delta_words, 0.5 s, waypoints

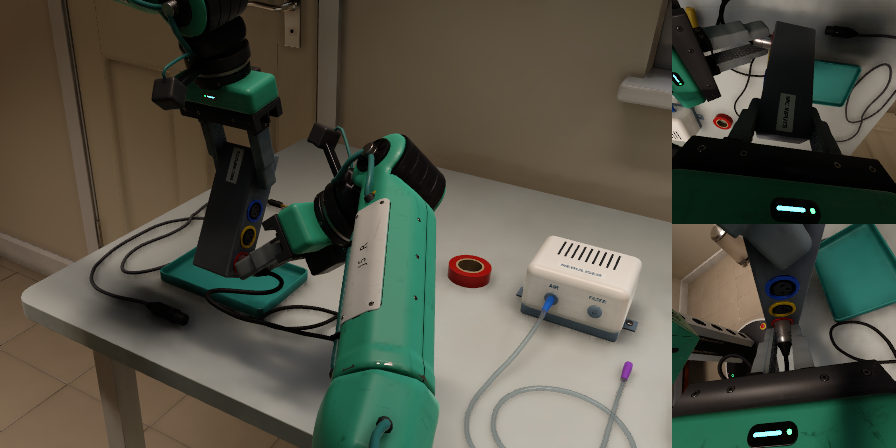R -81 412 676, -73 64 25, 55 32 77, 18. L -98 323 744, 15 98 15, -82 4 57, 55. Camera 537, 1 46 89, 100 -3 0

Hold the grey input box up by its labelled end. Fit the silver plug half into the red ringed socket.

R left 8 down 1 away 4 tipaway 0 close 18 L up 1 near 1 tipnear 2 ccw 3 tipright 3 close 9
